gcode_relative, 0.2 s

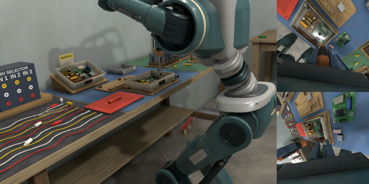R 345 -184 118, 0 67 -74, 0 -74 -67, 19. L 349 -94 181, -2 0 -100, 51 -86 -1, 29. Base. Camera -393 971 376, 61 -73 -31, -78 -62 -8

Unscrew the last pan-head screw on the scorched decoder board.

T2 G91 G1 X0.4 Y-2.0 Z1.0 A-0.4 B-0.2 C-25.7 S0.0
